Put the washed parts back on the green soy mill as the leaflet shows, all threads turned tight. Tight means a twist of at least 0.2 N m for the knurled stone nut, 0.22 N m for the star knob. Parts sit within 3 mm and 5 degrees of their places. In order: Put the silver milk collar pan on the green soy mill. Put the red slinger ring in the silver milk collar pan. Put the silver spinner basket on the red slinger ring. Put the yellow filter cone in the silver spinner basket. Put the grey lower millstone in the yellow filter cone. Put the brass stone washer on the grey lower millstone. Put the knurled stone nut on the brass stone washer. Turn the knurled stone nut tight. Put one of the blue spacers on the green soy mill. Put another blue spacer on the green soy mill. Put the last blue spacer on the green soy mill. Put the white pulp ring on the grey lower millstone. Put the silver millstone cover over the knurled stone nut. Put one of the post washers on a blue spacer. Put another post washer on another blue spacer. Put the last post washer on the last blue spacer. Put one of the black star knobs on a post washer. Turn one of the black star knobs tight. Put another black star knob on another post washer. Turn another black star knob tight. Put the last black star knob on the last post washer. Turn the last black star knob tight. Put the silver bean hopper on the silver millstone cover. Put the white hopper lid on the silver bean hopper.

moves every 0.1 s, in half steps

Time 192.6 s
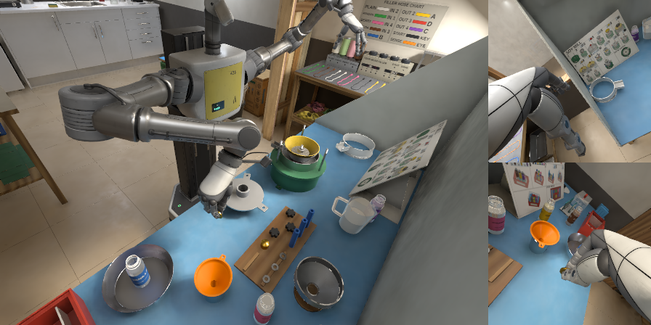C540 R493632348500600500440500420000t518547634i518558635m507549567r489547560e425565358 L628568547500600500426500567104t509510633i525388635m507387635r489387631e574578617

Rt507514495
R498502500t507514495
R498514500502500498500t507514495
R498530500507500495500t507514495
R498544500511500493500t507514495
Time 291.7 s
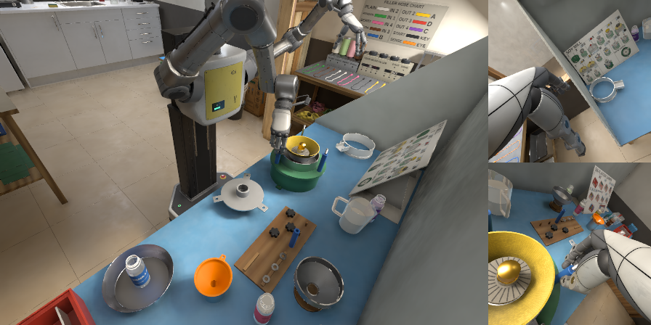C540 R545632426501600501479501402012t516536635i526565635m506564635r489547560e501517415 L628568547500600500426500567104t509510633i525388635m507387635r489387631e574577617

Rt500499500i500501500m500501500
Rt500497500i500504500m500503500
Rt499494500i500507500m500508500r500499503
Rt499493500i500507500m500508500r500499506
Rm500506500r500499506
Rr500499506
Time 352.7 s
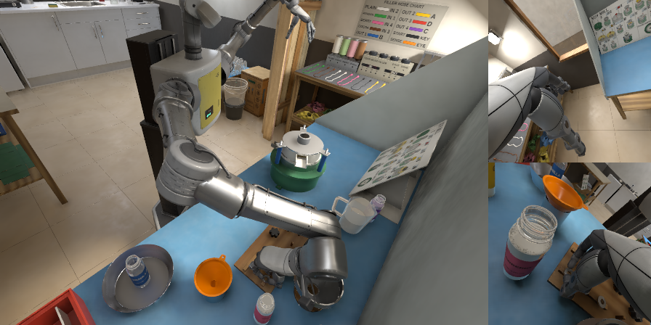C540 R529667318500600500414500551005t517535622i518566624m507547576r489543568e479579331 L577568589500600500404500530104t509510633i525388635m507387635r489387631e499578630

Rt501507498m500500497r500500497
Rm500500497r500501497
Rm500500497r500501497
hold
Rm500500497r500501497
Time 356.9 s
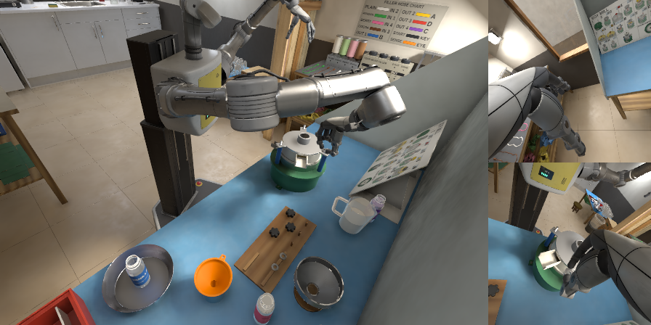C540 R577611403499600499459500591005t517536623i518566624m507548568r489547560e510552357 L577568589500600500404500530104t509510633i525388635m507387635r489387631e499578630

R546494581500516498500e548518539
R532522558500514498500e535518528
R518542534502510498500
R506542515502506498500
R500532502
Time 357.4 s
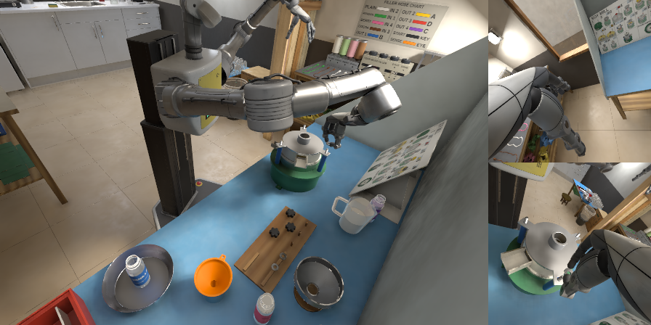C540 R586617417499600499469500595005t517536623i518566624m507548568r489547560e518557362 L578568589500600500404500530104t509510633i525388635m507387635r489387631e499578630

R496518498
hold
R498498500
hold
hold
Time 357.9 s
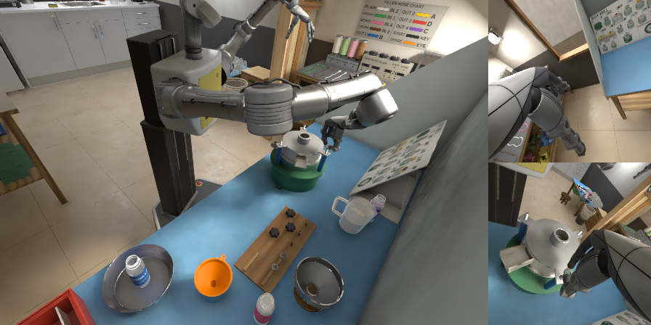C540 R586619417500600500469500595005t517536623i518566624m507548568r489547560e518558362 L577568589500600500404500530104t509510633i525388635m507387635r489387631e499578630

hold
R498500496
R498504496
R498506498
R498506500
R496504500
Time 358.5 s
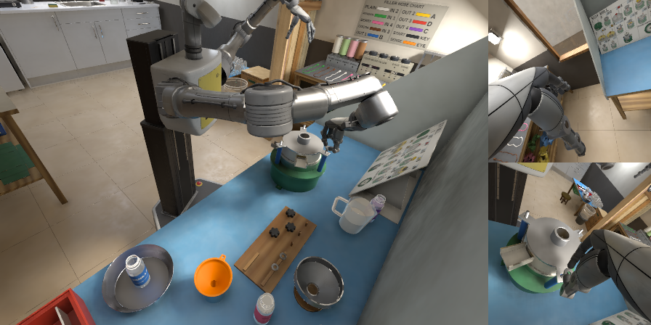C540 R586620417500600500469500595005t517536623i518566624m507548568r489547560e518559362 L577568589500600500404500530104t509510633i525388635m507387635r489387631e499578630

R496504498
hold
R498502498
R498504500
hold
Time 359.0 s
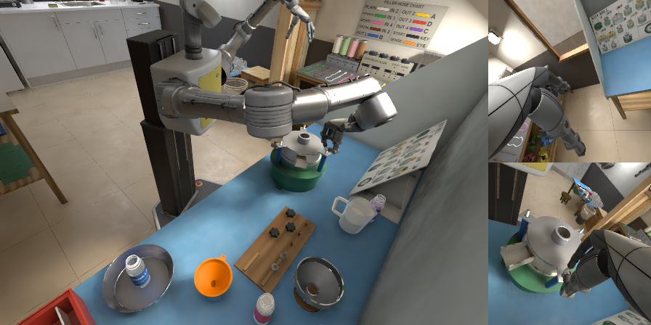C540 R586622417500600500469500595005t517536622i518566624m507548568r489547560e518560362 L577568589500600500404500530104t509510633i525388635m507387635r489387631e499578630

hold
hold
hold
hold
R496498498
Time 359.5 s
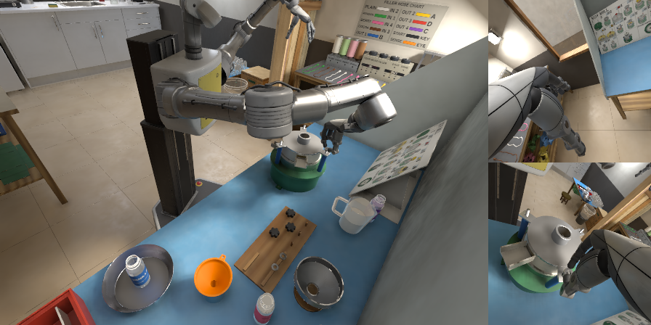C540 R586622417500600500469500595005t517536622i518566624m507548568r489547560e518560362 L577568589500600500404500530104t509510633i525388635m507387635r489387631e499578630

hold
hold
R498506498
R498512498
R498516498e506504505
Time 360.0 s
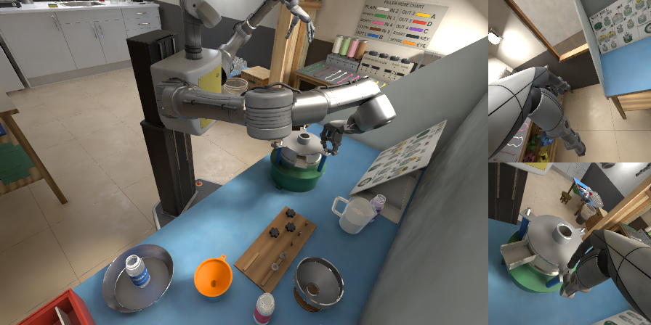C540 R586623417500600500469500595005t517536622i518566624m507548568r489547560e518561361 L577568589500600500404500530104t509510633i525388635m507387635r489387631e499578630

R496516498
R496510498
R498504498t500505499i501494498m500501499
R498502498t500502499i500498499m500501500
Rt500499500i500501500m500499500
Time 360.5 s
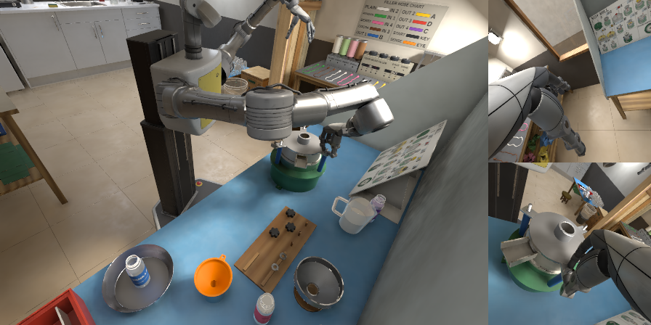C540 R586626417500600500469500595005t517536623i518566624m507548568r489547560e519561361 L577568589500600500404500530104t509510633i525388635m507387635r489387631e499578630

Rm500499501
Rt500498500i500501500
Rt500498500i500501500
Rt499496500i499504500
Rt499495500i499507500m500500503r500499503
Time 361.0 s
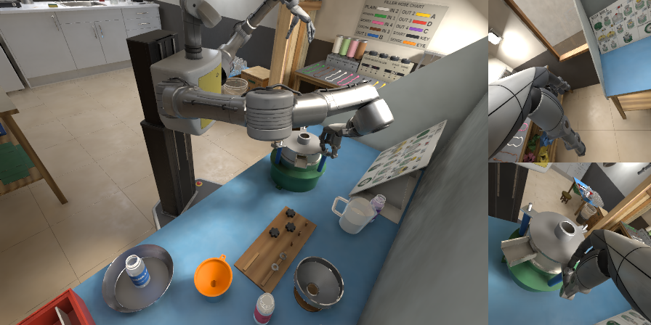C540 R586626416500600500469500595008t517534622i518568624m507548569r489547560e519561361 L577568589500600500404500530104t509510633i525388635m507387635r489387631e499578630

Rm500500506r500497506
Rm500500507r500497507
Rm500500507r500498507
Rm500500505
Rr500500503
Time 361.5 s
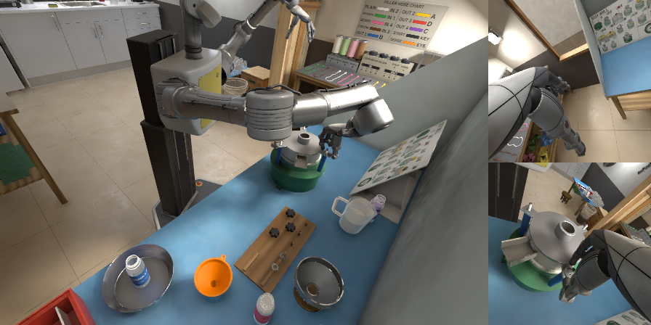C540 R586626416500600500469500595015t516530622i517574624m507547578r489543570e519561361 L577568589500600500404500530104t509510633i525388635m507387635r489387631e499578630

Ri500499500m500500502
Rr500500501
R496494500
R496474500i500499500
R498450498t500498500i500501500
R496436496500498500500
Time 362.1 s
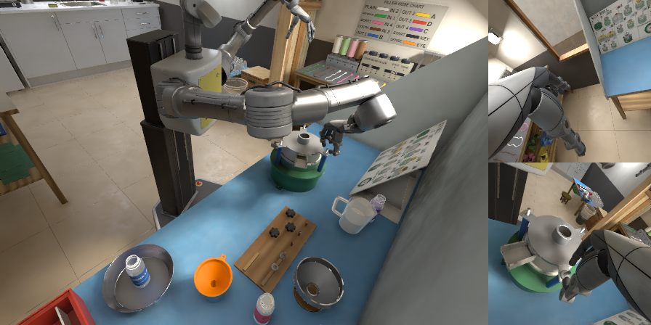C540 R586621416500600500469500595015t516529622i517573624m507547580r489543571e518559361 L577568589500600500404500530104t509510633i525388635m507387635r489387631e499578630

R493434489500496500500e495474508
R483448472500494500500t500499500e488474499
R473468453500492500500
R463494432500490500500
R457516417500490500500e464514458
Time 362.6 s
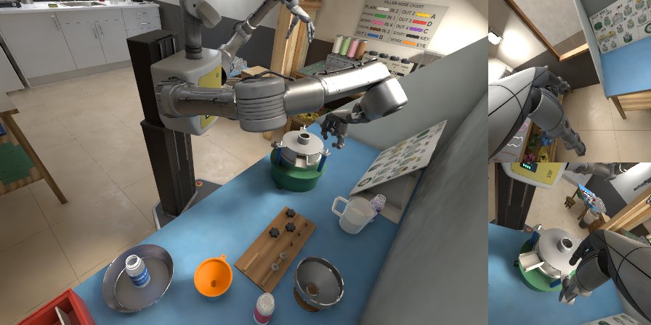C540 R581610407500600500463500593017t516527622i517574624m507547580r489543571e512555357 L577568589500600500404500530104t509510633i525388635m507387635r489387631e499578630

R453532412500488500500e462516458
R453538414500488502500e464520462
R455542417500488502500e466524464
R455542417500486500500e467524466
R455542417500486500500e465524468
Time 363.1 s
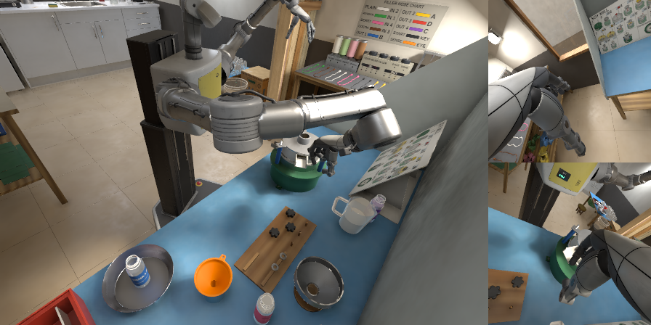C540 R568620384500600500453500588017t516527622i517574624m507547580r489543571e500560346 L577568589500600500404500530104t509510633i525388635m507387635r489387631e499578630

R455542415498488500500e469520473
R455542415498488502500
R455542417500488502500
R455542417500488500500
R455542417498488500500e472518481
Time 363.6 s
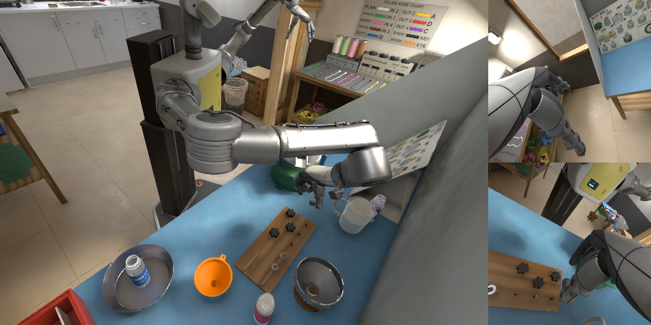C540 R556632361500600501443500582017t516527622i517574624m507547580r489543571e490566338 L577568589500600500404500530104t509510633i525388635m507387635r489387631e499578630

R455544417498488500500e475514485
R455546417498488500500
R458552423500488500500
R463558432500488500500
R473558451498490500500
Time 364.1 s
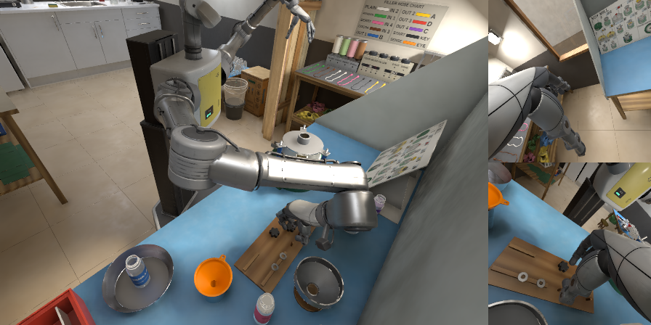C540 R545646340501600501434500575017t516527622i517574624m507547580r489543571e483572334 L577568589500600500404500530104t509510633i525388635m507387635r489387631e499578630

R483552470498492500500
R491538487498494500500
R496522496498496500500
R498510500
hold
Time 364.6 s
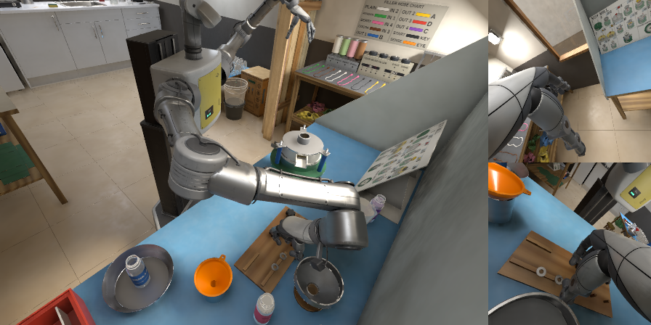C540 R543656335500600500430500572017t516527622i517574624m507547580r489543571e483577333 L577568589500600500404500530104t509510633i525388635m507387635r489387631e499578630

hold
hold
R498508502e510500503
R498520502
R500526502
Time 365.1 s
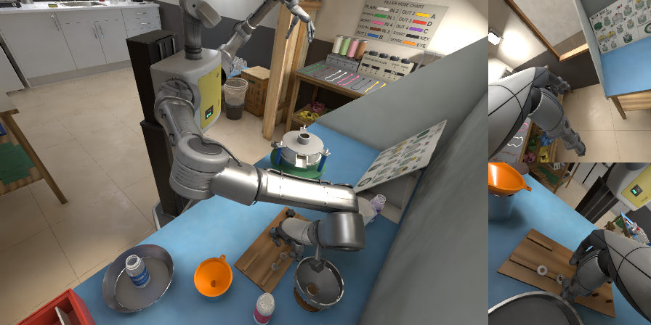C540 R542659336500600500430500572017t516527622i517574624m507547580r489543571e484577333 L577568589500600500404500530104t509510633i525388635m507387635r489387631e499578630

R498530502
R498532500
R498528500
R498520500500500500500
R498512500
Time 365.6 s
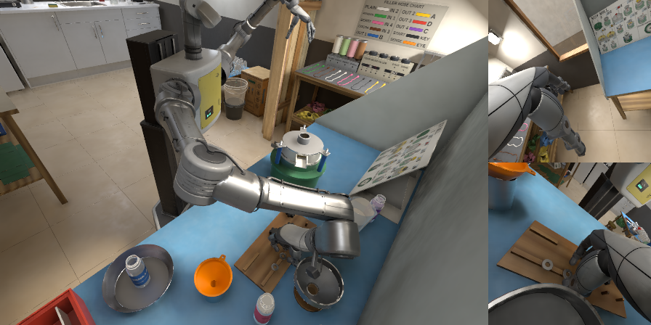C540 R543666336500600500430500572017t516527622i517574624m507547580r489543571e486582334 L577568589500600500404500530104t509510633i525388635m507387635r489387631e499578630

R498506500
R498502500
hold
R498500500t500502500i500498500
Rt500501500i500499500
Rt500504499i500496499m500500499r500500499
Rt500501500i500498500m499500500r500500501
Rt500501500i500499500m500500501r500500501
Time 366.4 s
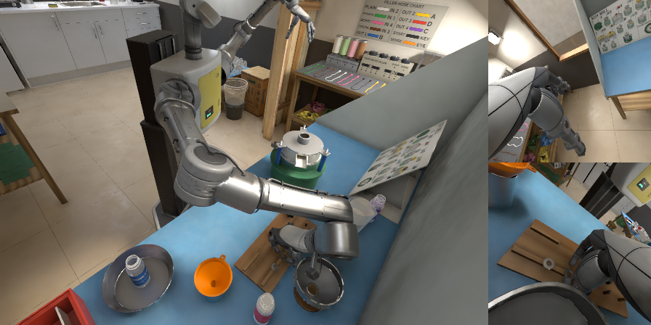C540 R543667336500600500430500572013t516530622i518571624m506547580r489543571e486582334 L577568589500600500404500530104t509510633i525388635m507387635r489387631e499578630

Rt500503499i500497499m500500499r500500499
Rt500501500i500499500m500500501r500500499
Rt500501500i500498500m500501500
Rt500503500i501496499m500500498r500500498
Rt500502500i500497500m500500501r500500501
Rt501504500i501496500m500500501
Rt500504501i500496501
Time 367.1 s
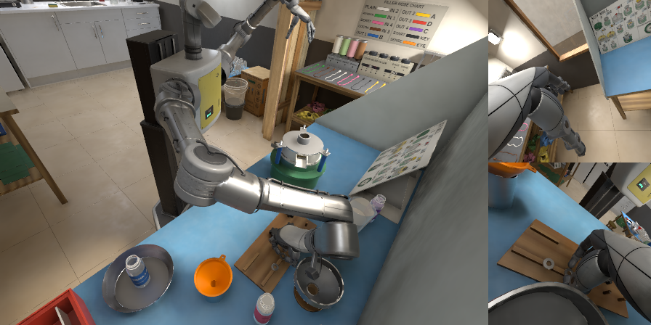C540 R543667336500600500430500572006t517534622i519567624m507547580r489543571e486582334 L577568589500600500404500530104t509510633i525388635m507387635r489387631e499578630

Ri500495500
Rt500501500i500499500
Rt500504498i500497498m500500499r500500499
Rt500506497i501495497m500500496r500500497
hold
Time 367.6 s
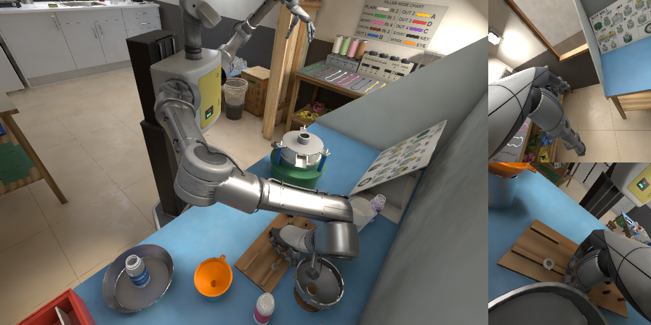C540 R543667336500600500430500572006t517535622i518566624m507547577r489543569e486582334 L577568589500600500404500530104t509510633i525388635m507387635r489387631e499578630

Rt500505498i501495498m500500497r500500497
Rt500504499i500496499m500500497r500500497
Rt500504499m500500497r500500497
Rt500504499r500501498
Rt500504499
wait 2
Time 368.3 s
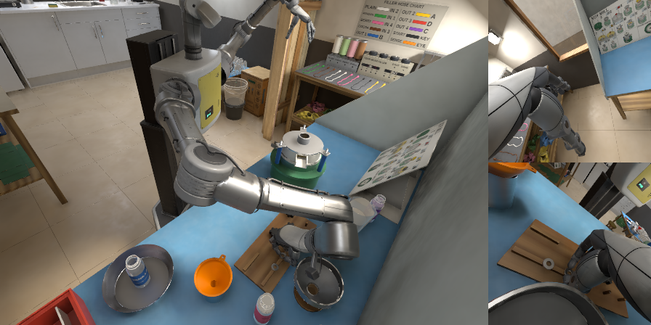C540 R543667336500600500430500572006t517535623i518566624m507547573r489544565e486582334 L577568589500600500404500530104t509510633i525388635m507387635r489387631e499578630

hold
R498500502
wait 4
R498498500
R498494500
R498492500
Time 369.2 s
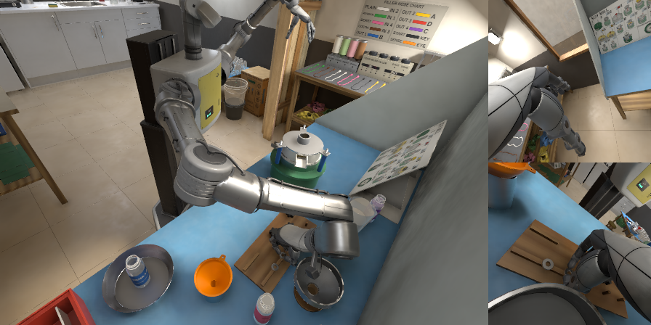C540 R543666336500600500430500572006t517535623i518566624m507547573r489544565e486582334 L577568589500600500404500530104t509510633i525388635m507387635r489387631e499578630

R498488500
R498484500
R498480500
R498476500e504484502
R498470500
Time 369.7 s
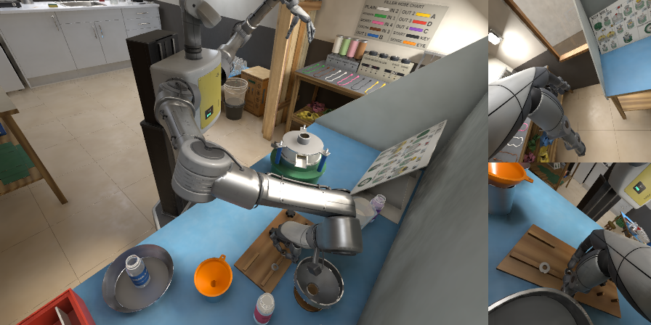C540 R543661336500600500430500572006t517535623i518566624m507547573r489544565e485579334 L577568589500600500404500530104t509510633i525388635m507387635r489387631e499578630

R500468500
R498472500
R498478500
R498486500
hold
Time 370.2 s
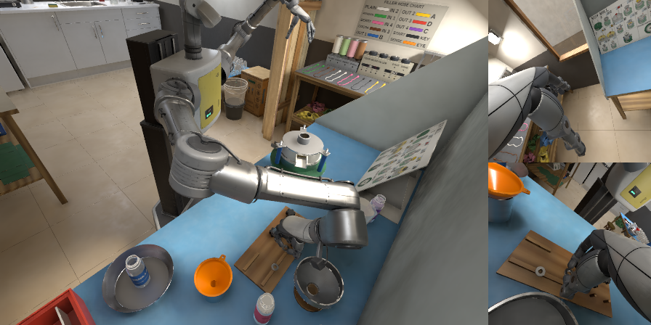C540 R543656336500600500430500572006t517535623i518566624m507547573r489544565e484576333 L577568589500600500404500530104t509510633i525388635m507387635r489387631e499578630

hold
hold
R497478506
R499456514
R499438532500498500500
R498432552
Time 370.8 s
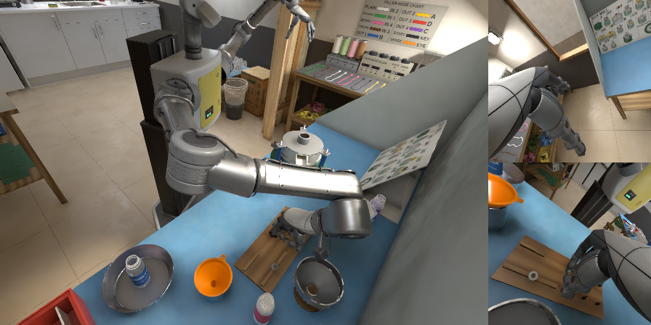C540 R543648339500600500430500571006t517535623i518566624m507547573r489544565e482573333 L577568589500600500404500530104t509510633i525388635m507387635r489387631e499578630

R497434568e495462506
R497442580
R499450588502498500500t500505499i501495498r500500499
R498456592t500506498i501494497m500501498r500501498
R500458593502498500500t499506498e519474514
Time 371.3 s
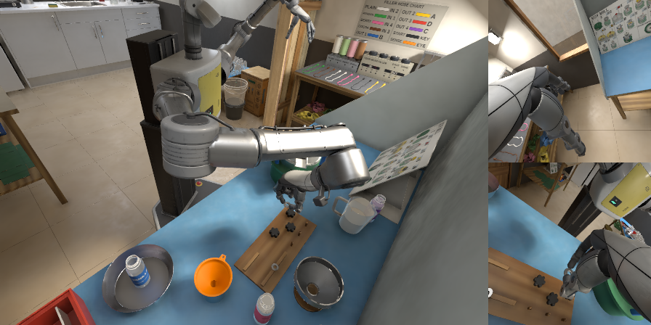C540 R543633361500600499429501570006t517535623i518566624m507547573r489545564e481564335 L577568589500600500404500530104t509510633i525388635m507387635r489387631e499578630

R498460592t500507498i502493497m500500497r500501498
R498460594502498500500t500507498m500500497r500501498
R498460594t500507497i501493497m500501497r500501498
R500460595502498500500t500507497r500501498
R500462593t500507497e537476526
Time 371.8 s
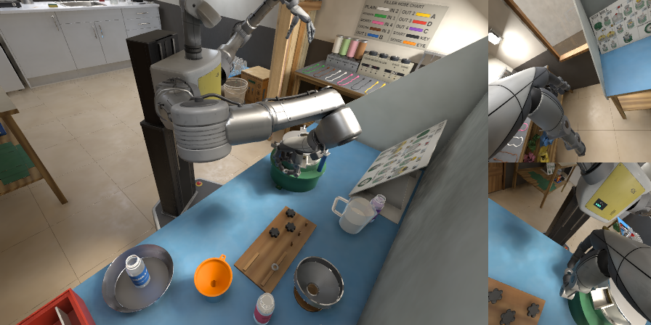C540 R543622387500600499427501569006t517535623i519566624m507549568r489546561e487558339 L577568589500600500404500530104t509510633i525388635m507387635r489387631e499578630

R498460592t500507498e535472528
R498460594502498500500t500507498e539476530
R498462594t500507498e545478535
R498466594t500507497e544478537
R499478588t500507497e544484537
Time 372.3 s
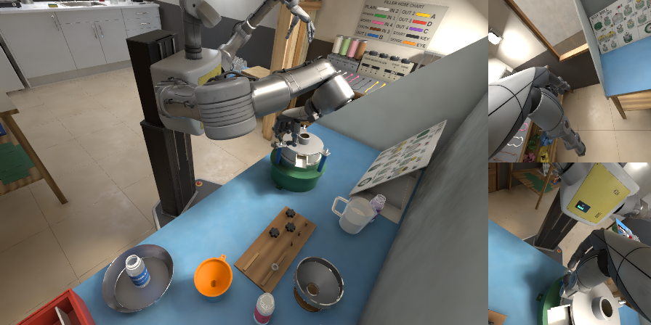C540 R544612412500600499426501568006t517535623i518566624m507549568r489547560e497551347 L577568589500600500404500530104t509510633i525388635m507387635r489387631e499578630

R499496580502498500500t500507498e545494535
R498520554t500507498e536508524
R499538528t500507498e525518511
R499538510t500507498e514518501
R496528502t500507498i501494498e508514499
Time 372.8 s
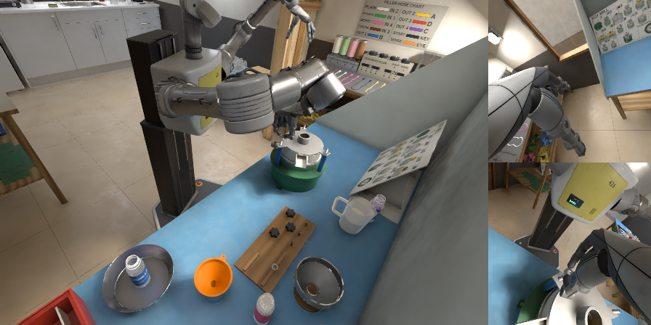C540 R544617425499600499426500567006t517535623i518566624m507549568r489547560e505552353 L578568589500600500404500530104t509510633i525388635m507387635r489387631e499577630

R496514500t500506498i501495498
R498504500t500504499i501497499m500499502r500499502
Rt499504498m500499503r500499503
Rt499504498m500499504r500498503
Rt499504499i500496498r500499502
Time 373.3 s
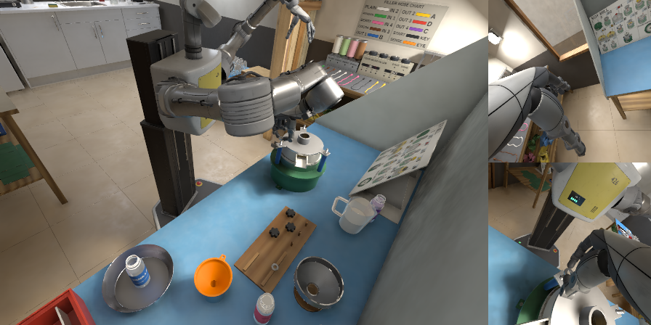C540 R544619426500600500426500567006t517535622i519566624m507548571r489545563e506553352 L577568589500600500404500530104t509510633i525388635m507387635r489387631e499578630

Rt499504499m500500502r500499502
R496498498t499504499
R496498496t500504499
Rt500504499m500500501
Rt500504499
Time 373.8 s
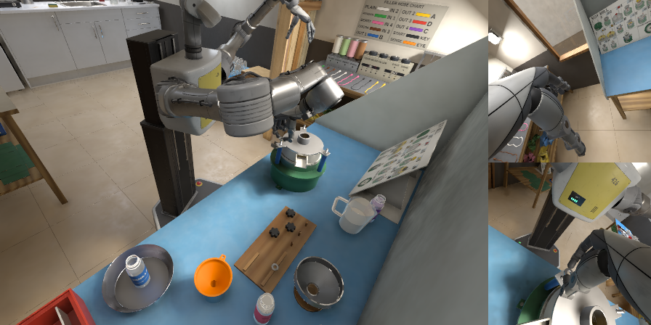C540 R544619425500600500426500567006t517535623i518566624m507548573r489544565e505553352 L577568589500600500404500530104t509510633i525388635m507387635r489387631e499578630

Rt500504499
Rt500504499
R498500500t500504499
R500500500t500504499
R500502500t500504499
R500504500t499504498
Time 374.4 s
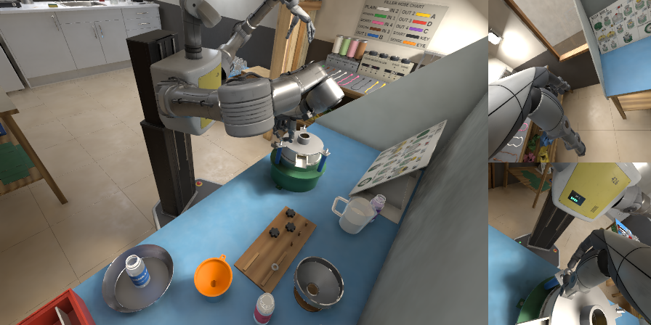C540 R545620426500600500426500567006t517535623i518566624m507547573r489544565e506553352 L577568589500600500404500530104t509510633i525388635m507387635r489387631e499578630

R498506500t499504498
Rt499504499
R496504498t499504499
R496504498t499504499
R498504500t499504499
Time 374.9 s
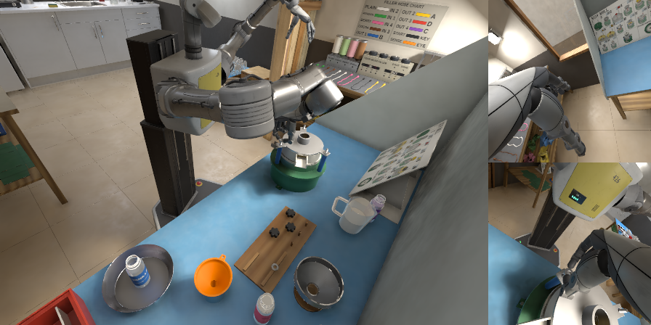C540 R544621426500600500426500567006t517535623i518566624m507547573r489544565e506554352 L577568589500600500404500530104t509510633i525388635m507387635r489387631e499578630

R498502500t499504499
R498502498t499504499
Rt499504499
Rt499504499
Rt499504498
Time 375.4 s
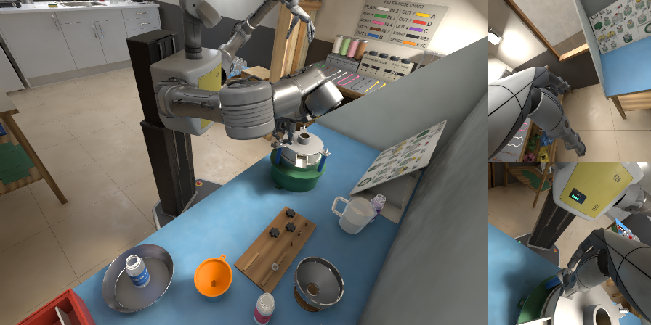C540 R545622426500600500426500567006t517535623i518566624m507547573r489544565e506554352 L577568589500600500404500530104t509510633i525388635m507387635r489387631e499578630

Rt499504498
R498502500t499504498
R498508500t499504499
R496514500t499504499
R496516498t499504499
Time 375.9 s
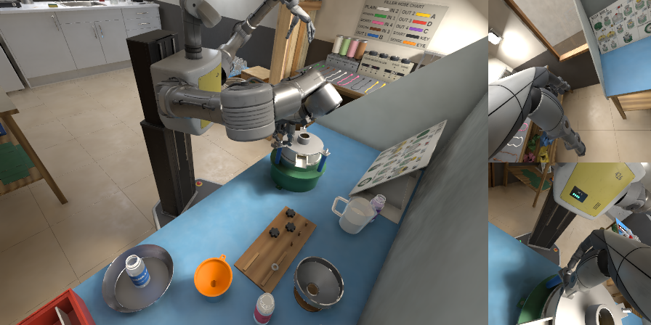C540 R545624426500600500426500567005t517535622i518566624m507547573r489544565e507555352 L577568589500600500404500530104t509510633i525388635m507387635r489387631e499578630

R496512498t499503499
R496508498t499503499
Rt499502499i500498499
Rt500501500i500500501
Rt500499500i500501500
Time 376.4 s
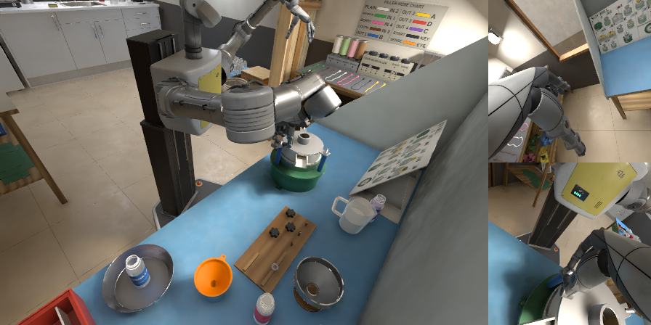C540 R544626426500600500426500567005t517535622i518566624m507547573r489544565e507557352 L577568589500600500404500530104t509510633i525388635m507387635r489387631e499578630

hold
Rt500498500i500502500
R498500500i500502500
Rt499495500i499506500
Ri499505500m500500503r500499503
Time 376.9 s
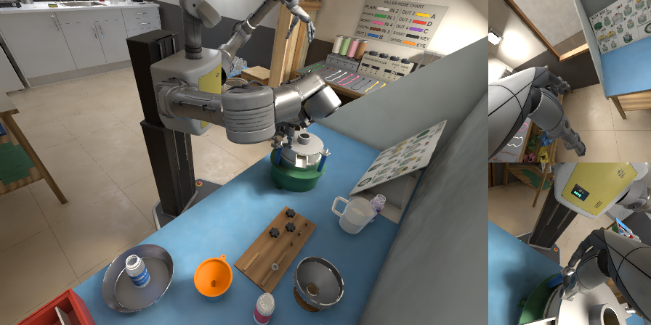C540 R545626426500600500426500567011t516531622i518570624m507548574r489544565e507557352 L577568589500600500404500530104t509510633i525388635m507387635r489387631e499578630

Rm500499505r500499504
Rt500499500m500500505r500499505
Rm500500503r500500503
Rm500500502r500500502
Ri500499500
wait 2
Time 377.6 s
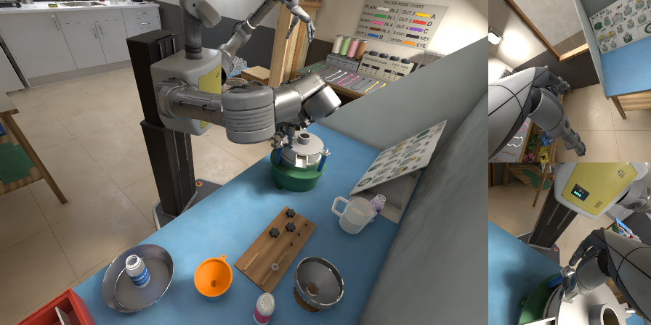C540 R545626426500600500426500567014t516530622i518572624m507547580r489543571e507557352 L577568589500600500404500530104t509510633i525388635m507387635r489387631e499578630

R498472498e497484506
R498446498t500499500i500501500e491472505
R496432496500498500500t500498500i500502500e489470505
R496434485500496500500i500502500e488474503
R494450463500492500500e479484492
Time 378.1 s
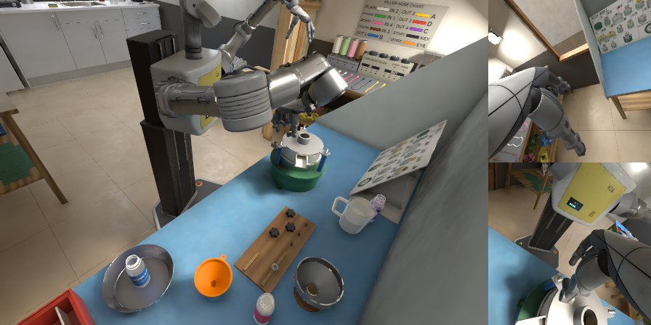C540 R544612423500600500424500565016t516528622i518574624m507547580r489543571e504550352 L577568589500600500404500530104t509510633i525388635m507387635r489387631e499578630

R493472437500492500500t500499500e472496481
R493498415500490500500e467512470
R491520400500488500500e465522466
R489534396500488502500e465528466
R491540398498488502500e469528471
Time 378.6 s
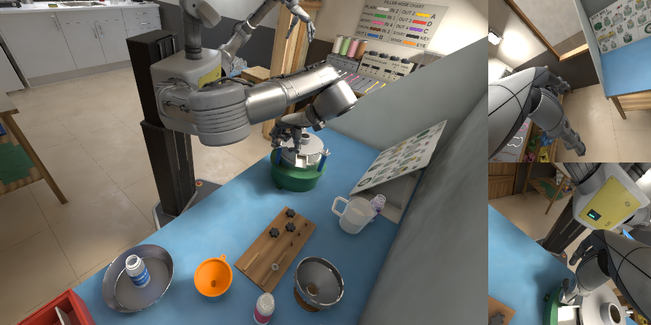C540 R542615399500600501418499557017t516527622i518574624m507547580r489543571e494553344 L577568589500600500404500530104t509510633i525388635m507387635r489387631e499578630

R491544398498488500500e471528473
R491544398498486500500e471528475
R489544398498486500500e474528477
R489544398498488500500e476528479
R491544398498488500500e480524484
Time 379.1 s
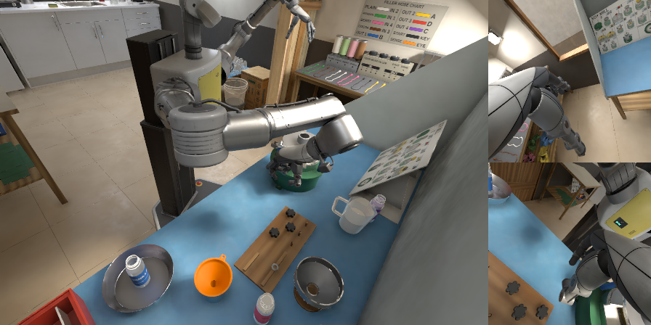C540 R540626372500600501412499548017t516527622i518574624m507547580r489543571e485561337 L577568589500600500404500530104t509510633i525388635m507387635r489387631e499578630

R491544398498488500500
R491544398498486500500
R491544398498486500500
R491544398498488500500
R491546400498488498500e495522493
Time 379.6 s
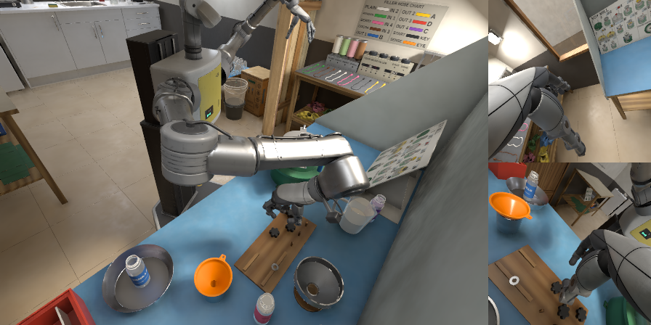C540 R538638345500600502407499537017t516527622i518574624m507547580r489543571e480568333 L577568589500600500404500530104t509510633i525388635m507387635r489387631e499578630

R490554406498486498500
R491560415496488500500
R493560435496490500500
R495556457498490500500
R496542479
